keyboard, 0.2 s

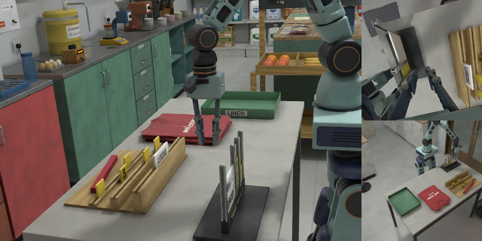R 45 461 1164, 0 100 -1, -95 0 30, 28. Base. Camera 1498, -2 33 94, 100 7 0

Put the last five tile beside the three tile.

> a41 w17 z4
